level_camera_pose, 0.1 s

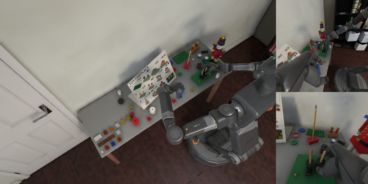R 477 1603 997, -39 91 -9, -25 -1 97, 15, tips 15 25 124, 15 65 125, 6 45 63, -10 43 56, -22 42 51. L 210 1352 666, 47 86 -18, -37 0 -93, 27, tips 15 -18 125, 15 -76 126, 7 -44 74, -10 -40 66, -21 -39 60. Base. Camera 1684, -7 89 45, 100 8 0
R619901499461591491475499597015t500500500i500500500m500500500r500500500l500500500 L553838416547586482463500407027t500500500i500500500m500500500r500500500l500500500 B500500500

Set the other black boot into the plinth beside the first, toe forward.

R619905499460591491475499597001t501511498i501490498r500499500 L553838416547586481463500407027
